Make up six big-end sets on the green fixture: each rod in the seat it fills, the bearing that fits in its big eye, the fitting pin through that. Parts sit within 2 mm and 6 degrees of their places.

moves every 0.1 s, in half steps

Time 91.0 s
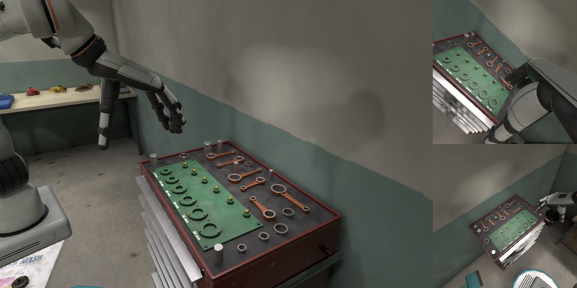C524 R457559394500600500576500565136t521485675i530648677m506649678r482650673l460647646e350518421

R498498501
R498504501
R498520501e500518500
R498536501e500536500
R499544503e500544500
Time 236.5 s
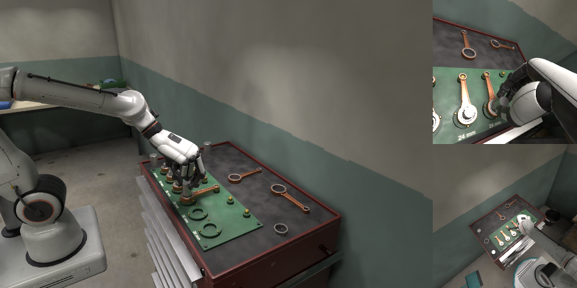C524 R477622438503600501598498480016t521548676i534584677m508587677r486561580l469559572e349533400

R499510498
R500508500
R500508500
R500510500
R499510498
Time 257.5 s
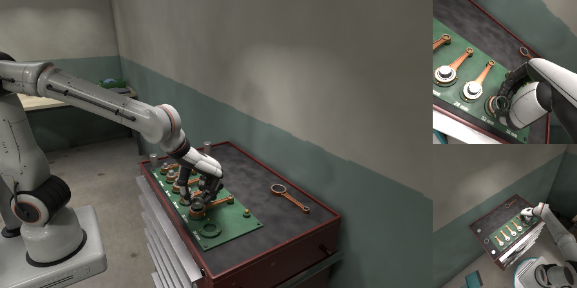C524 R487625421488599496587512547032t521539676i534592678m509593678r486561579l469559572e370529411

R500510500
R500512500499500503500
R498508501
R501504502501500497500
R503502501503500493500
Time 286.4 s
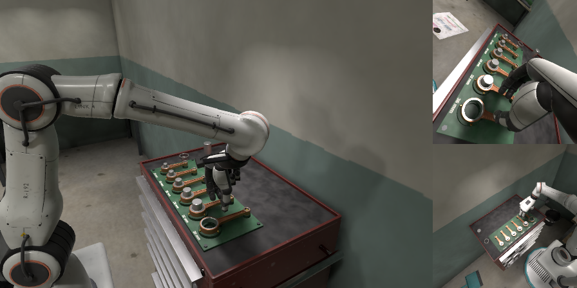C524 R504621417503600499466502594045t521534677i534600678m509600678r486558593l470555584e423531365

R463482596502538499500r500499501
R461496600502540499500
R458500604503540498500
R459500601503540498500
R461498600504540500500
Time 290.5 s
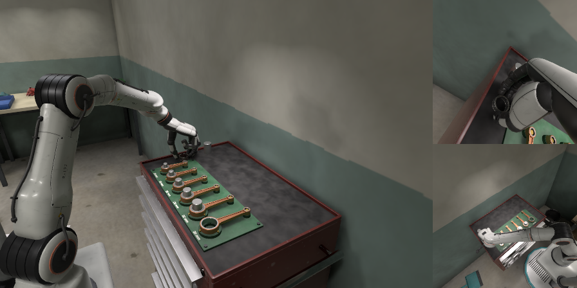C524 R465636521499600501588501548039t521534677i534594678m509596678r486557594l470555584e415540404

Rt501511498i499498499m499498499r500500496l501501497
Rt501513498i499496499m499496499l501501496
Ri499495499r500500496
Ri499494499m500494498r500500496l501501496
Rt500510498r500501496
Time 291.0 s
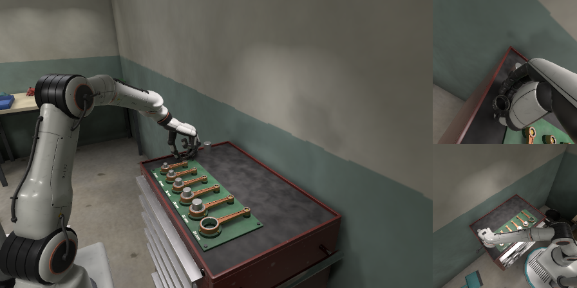C524 R465636521499600501588501548037t522538677i533595678m509596678r486557588l470557579e415540404

Rr500501496l501501497
R501494497r500501496l500501497
R501478497
R500456496r500501496l500501497
R502430485
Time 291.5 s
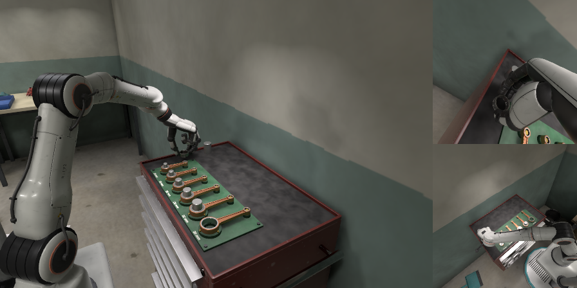C524 R465630520499600501588500548036t521537677i533595678m509596678r486558582l470558574e414540403

R507414470
R515420441498500501500r499502498l500501499
R522440414
R527470399498500504500
R527490396
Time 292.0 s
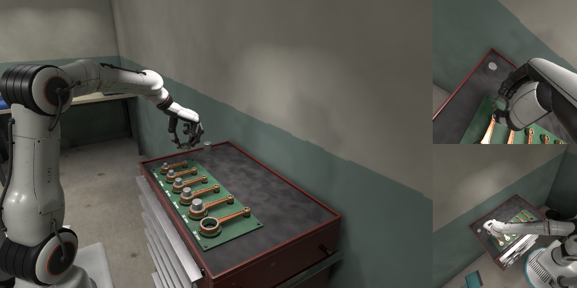C524 R470615501498600501587502548036t521537677i533595678m509596678r485560580l469560573e412533386

R528500393
R527500392497502502500
R528498390495502503500
R527498396
R527498396497500502500
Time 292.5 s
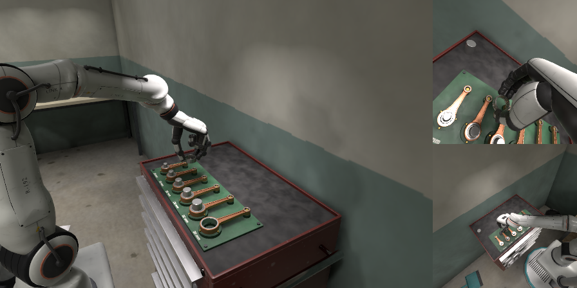C524 R478615472496600500588504548036t521537677i533595678m509596678r485560580l469560573e406529365

R528498393497500502500
R530498392497500502500
R529498395497500502500
R528500393495500503500
R528500393
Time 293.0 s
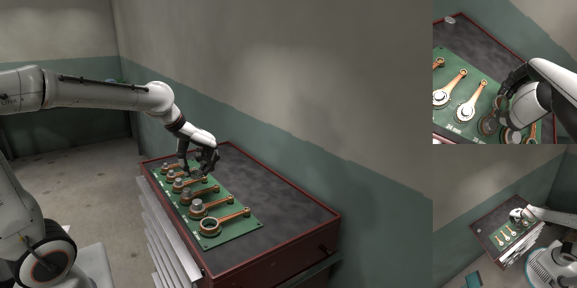C524 R485615444494600498587507548036t521537677i533595678m509596678r485560580l469560573e395530351

R529498395497500502500
R527500396497502502500
R529506395
R529514395494500501500
R527528399495500503500
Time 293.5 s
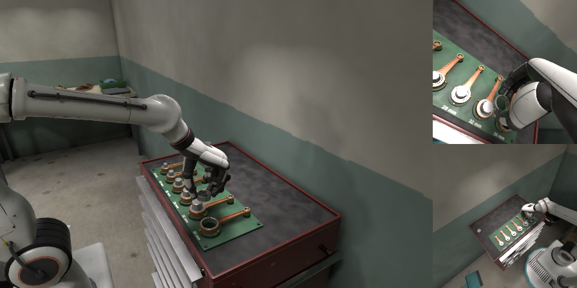C524 R493617415492600497587509548036t521537677i533595678m509596678r485560580l469560573e383532349

R525540407
R519540432
R513530457496500500500
R506516482
R501506494
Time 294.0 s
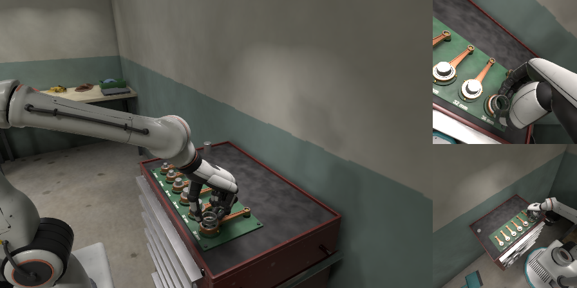C524 R496625402491599496587510548036t521537677i533595678m509596678r485560580l469560573e381532354

hold
hold
hold
hold
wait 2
R501504502
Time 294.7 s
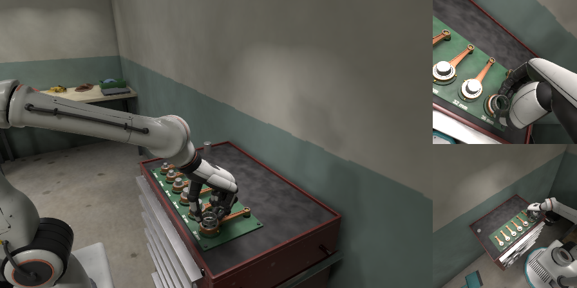C524 R497625402491599495587510548036t521537677i533595678m509596678r485560580l469560573e381532354

R501510502499500503500
R500512500
R500510500
R502506499501500497500
R503502501504500495500
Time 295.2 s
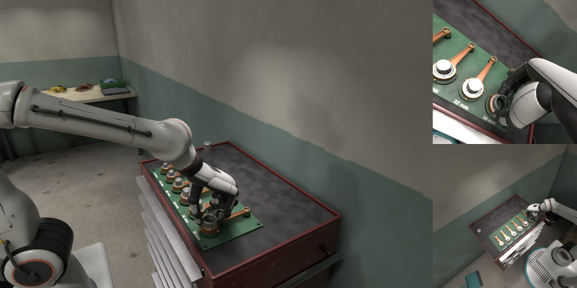C524 R497628403490599495587511548036t521537677i533595678m509596678r485560580l469560573e383531354

R500500500505502492500
R498502497505502490500t499510498r500502499
R495502496505500490500
R495502496506500491500
R496502498
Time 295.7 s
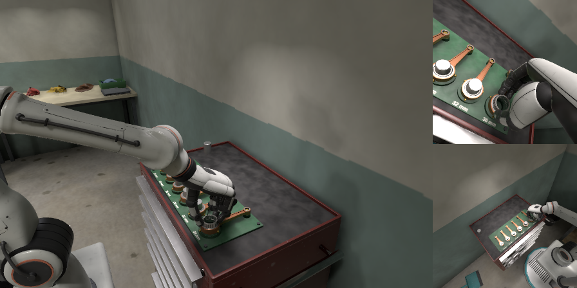C524 R497628403498600500588501548036t520537677i533594678m509596678r486561579l469560572e377533353

hold
hold
Rt501508498i500496499m500496499
Rt500503500i500499500m500499500
Rt500499500i500501500m500501500
Rt500499500i500502500m500502500
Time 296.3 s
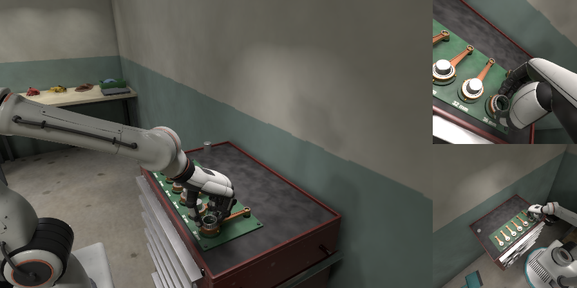C524 R496628403499600500588501548039t520536677i534595678m509597678r486561579l469560572e377533353

Rt500498500i500502500m500502500
Rt500498500i500502500m500503500
Rt500495500i500506500m500506501r500499502l500499502
Rt501496500m500507501r500500505l500500504
Rm500507501r500497508l500498505
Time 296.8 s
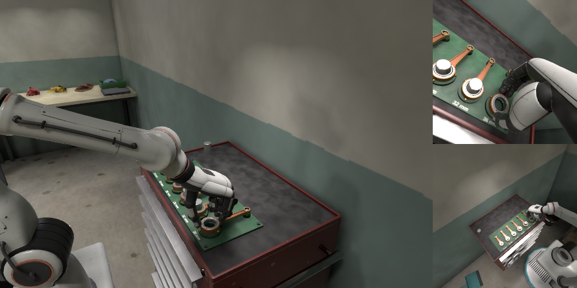C524 R496629403499600500588501548050t520531677i534602678m509603678r486561583l469559575e377533353

Rm500501500r500499504l501497508
Rm500498500r500496506
Rr500498507l501498504
Rr500498505l501500502
Rr500500503l501500502
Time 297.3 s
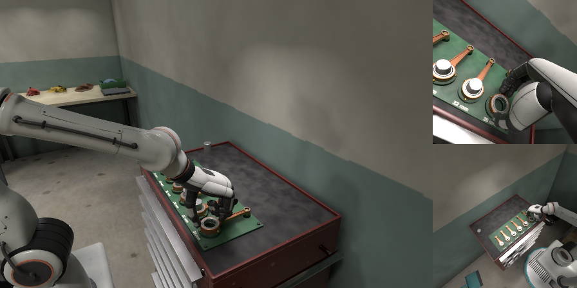C524 R496629403499600500588501548050t521531677i534602678m509602678r486556593l470556583e377533353

Rr500501501
R500496500
R499480503
R500462512t500503500i500496500m500497500
R499454540i500497499m500498499
R498458572t501507499i500496499m500496499r500500498l500500498
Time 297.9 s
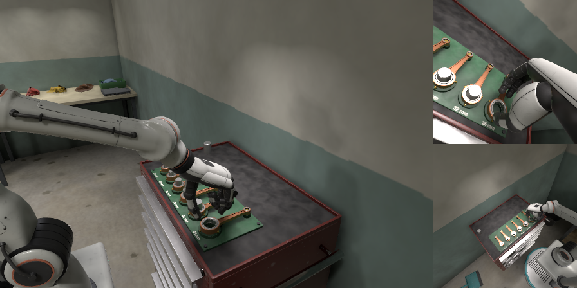C524 R496622407499600501588501547046t521533677i534599678m509600678r486557594l470556584e376533351

R497474594t500501500i500499500m500499500r500500501l500500501
R496492604500498500500t500504499i500498500m500498500r500500499l500500499
R497500608t500499500i500500501r500500501l501500501
R496500611
R496500611i500501500
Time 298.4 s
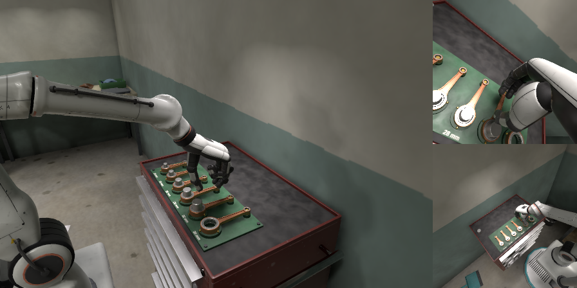C524 R495618434499600499588502548041t521536676i534598679m509598678r486557593l470556584e392530351

R495502609
R495502606
R495500609
R497500608
R497500605503500498500
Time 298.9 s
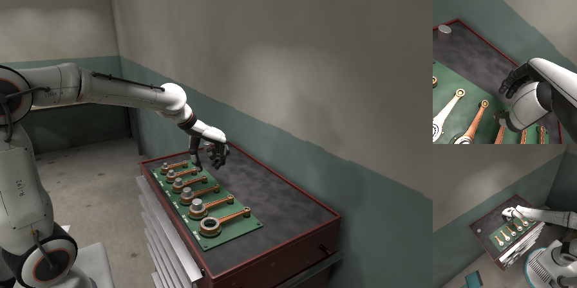C524 R494619465499600499588502548042t521535676i534598678m509598678r486557594l470556584e407529366

R497500608
R495500606
R495500606
R495500606
R495500606
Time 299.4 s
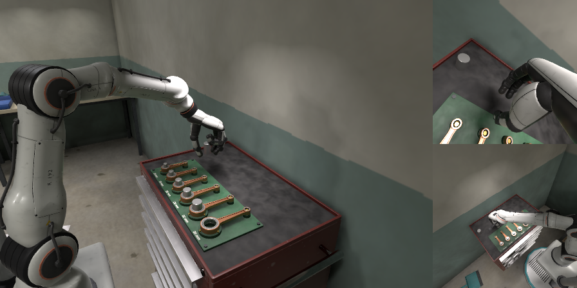C524 R493619494499600499588501548042t521535676i534598678m509598678r486557594l470556584e418533386

R497500608
R495500606
R497504605
R497508601
R497514594
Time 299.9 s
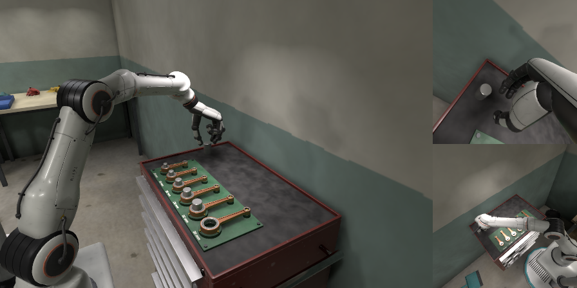C524 R492620524499600499588501548042t521535676i534598678m509598678r486557594l470556584e425546410

R498512569
R500508538
R501500513
hold
hold
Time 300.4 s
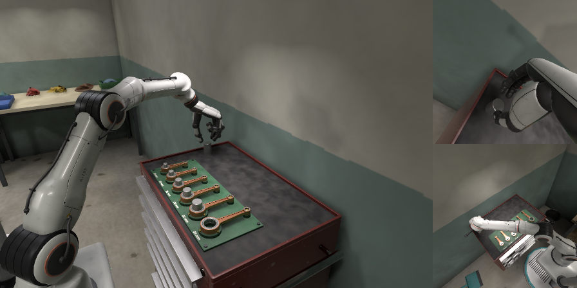C524 R492622535499600500588501548042t521535676i534598678m509598678r486557594l470556584e427554419

hold
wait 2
R498496497
R497496495
hold
hold
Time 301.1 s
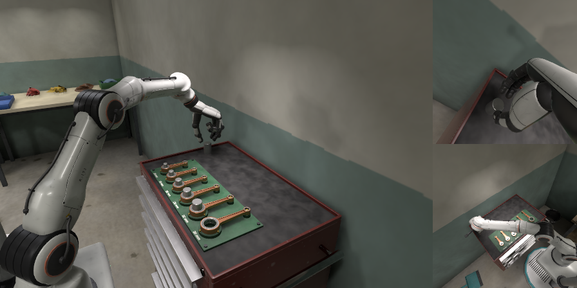C524 R491622535499600500588500548042t521535676i534598678m509598678r486557594l470556584e427553418

R501498497
hold
R500502496
R498510497
R498516497
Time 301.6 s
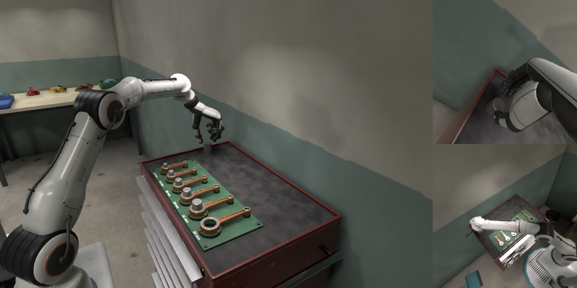C524 R492624535499600500588501548042t521535676i534598678m509598678r486557594l470556584e427553418

R498522497
R499520498
R501514497
R500508496
hold
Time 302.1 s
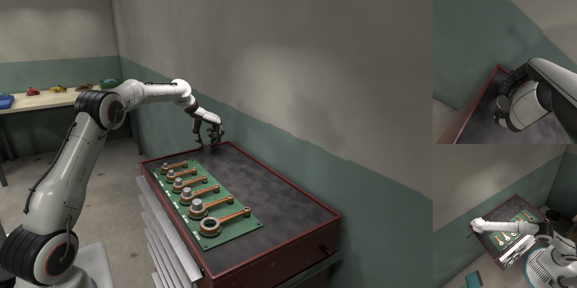C524 R492629535499600500588501548042t521535676i534598678m509598678r486557594l470556584e427553418

hold
R499496498
Rt500504500i500495500m500496500
hold
Ri500495500m500496500
Rt500503500i500495500m500496500
